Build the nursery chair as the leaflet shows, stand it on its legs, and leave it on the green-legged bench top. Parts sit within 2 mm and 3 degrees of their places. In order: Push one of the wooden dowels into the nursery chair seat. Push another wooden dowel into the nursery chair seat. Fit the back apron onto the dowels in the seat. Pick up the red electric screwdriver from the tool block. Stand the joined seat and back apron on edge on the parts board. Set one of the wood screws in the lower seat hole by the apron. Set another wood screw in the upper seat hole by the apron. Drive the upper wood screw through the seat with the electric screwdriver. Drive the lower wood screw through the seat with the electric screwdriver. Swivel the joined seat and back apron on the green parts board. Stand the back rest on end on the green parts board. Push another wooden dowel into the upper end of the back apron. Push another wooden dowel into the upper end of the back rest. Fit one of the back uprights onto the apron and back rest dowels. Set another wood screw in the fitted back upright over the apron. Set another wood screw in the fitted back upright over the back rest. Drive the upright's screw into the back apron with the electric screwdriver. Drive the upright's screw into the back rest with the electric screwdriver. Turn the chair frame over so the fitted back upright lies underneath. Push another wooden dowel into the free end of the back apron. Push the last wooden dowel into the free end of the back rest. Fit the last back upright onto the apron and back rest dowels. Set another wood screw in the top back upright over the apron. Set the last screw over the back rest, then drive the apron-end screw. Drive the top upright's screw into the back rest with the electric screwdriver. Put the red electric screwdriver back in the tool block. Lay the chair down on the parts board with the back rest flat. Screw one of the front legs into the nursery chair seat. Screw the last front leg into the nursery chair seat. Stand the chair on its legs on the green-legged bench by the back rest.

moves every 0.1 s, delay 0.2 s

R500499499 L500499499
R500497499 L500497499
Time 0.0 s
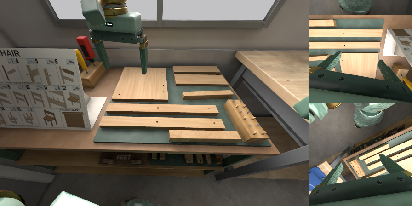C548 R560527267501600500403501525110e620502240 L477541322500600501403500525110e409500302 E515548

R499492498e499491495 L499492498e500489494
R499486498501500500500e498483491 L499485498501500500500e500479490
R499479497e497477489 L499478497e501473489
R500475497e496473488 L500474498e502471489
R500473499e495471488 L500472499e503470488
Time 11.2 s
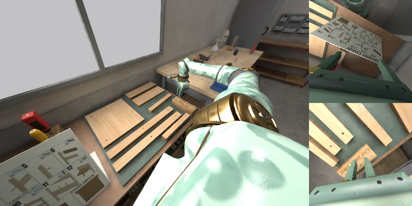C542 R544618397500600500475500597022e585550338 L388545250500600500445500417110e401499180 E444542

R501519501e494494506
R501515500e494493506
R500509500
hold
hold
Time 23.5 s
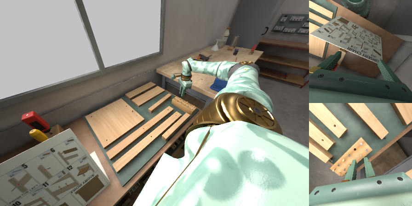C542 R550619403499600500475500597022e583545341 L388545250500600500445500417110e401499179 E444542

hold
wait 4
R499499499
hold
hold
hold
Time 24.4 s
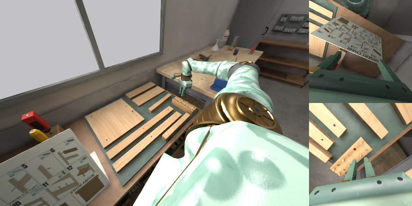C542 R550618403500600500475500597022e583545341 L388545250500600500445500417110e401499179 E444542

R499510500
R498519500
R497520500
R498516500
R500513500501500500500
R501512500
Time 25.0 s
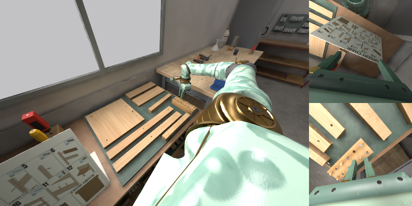C542 R549625403500600499475500597022e581545342 L388545250500600500445500417110e401499179 E444542

hold
R500502500
hold
R500499499500500500495
hold
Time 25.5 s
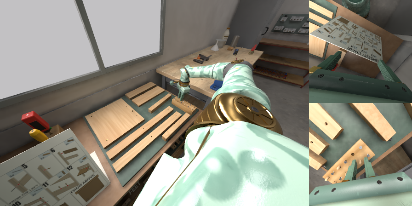C542 R549630403500600500476500597022e579545343 L388545250500600500445500417110e401499179 E444542

R500500500500500500495
R500500500
R500500499500500500497
R500499499
R500499500500500500497
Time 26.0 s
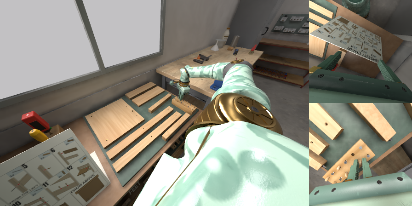C542 R549630403500600500476500597012e579545344 L388545250500600500445500417110e401499179 E444542

hold
hold
hold
hold
hold
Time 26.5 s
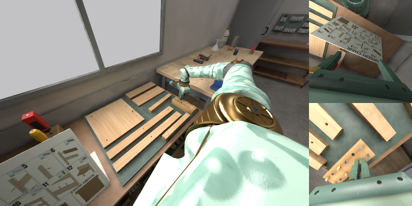C542 R549629403500600500476500597006e579545344 L388545250500600500445500417110e401499179 E444542

hold
hold
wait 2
R500488499
R498477499
R489474498
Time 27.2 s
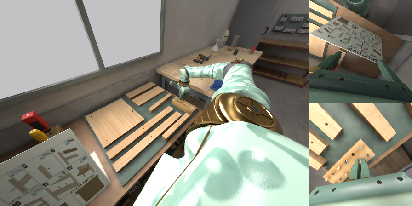C542 R549629403500600500476500597006e579545344 L388545250500600500445500417110e401499179 E444542

R476478496
R462482495
R452484494
R448484493
R448484493
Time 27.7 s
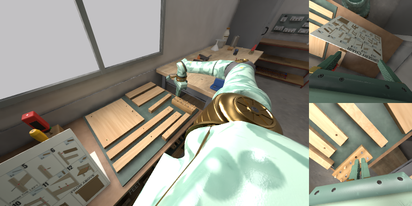C542 R540618402500600501476499597006e579544343 L388545250500600500445500417110e401499179 E444542

R447485493
R447488493
R447492492
R447496492
R446500493
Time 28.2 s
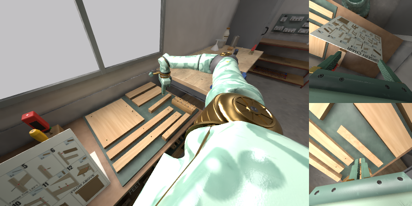C542 R512611398500600501476500597006e566540351 L388545250500600500445500417110e401499179 E444542

R446505494e456495510
R447510494
R448513494
R449517493
R450519493
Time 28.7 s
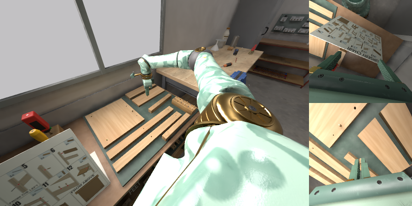C542 R484613394500600500476500597006e543538357 L388545250500600500445500417110e401499179 E444542

R450519493
R451519494
R457516495
R466513496
R479508498
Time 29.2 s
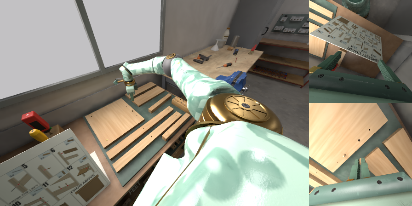C542 R457623390500600500476500597006e517544355 L388545250500600500445500417110e401499179 E444542

R490504499
R497501500
hold
hold
hold
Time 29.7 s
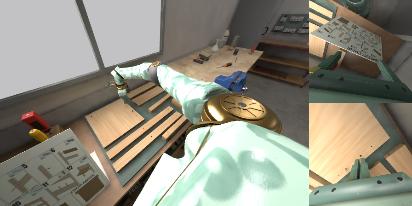C542 R447627389500600500476500597006e504549351 L388545250500600500445500417110e401499179 E444542

hold
hold
R501499500
hold
R501499500
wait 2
R499506500499500502500
R498512500499500504500
R499512500
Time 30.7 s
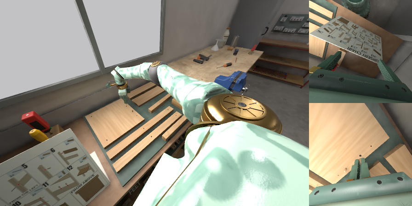C542 R447627389499600500476500597006e505549351 L388545250500600500445500417110e401499179 E444542

R501508500500500502500
R501505499
R502504499
R501504500
R500505500
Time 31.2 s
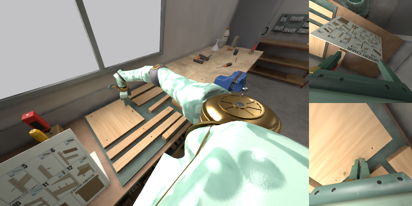C542 R447632389495600499475500597006e506552351 L388545250500600500445500417110e401499179 E444542

R500504500
hold
hold
hold
hold
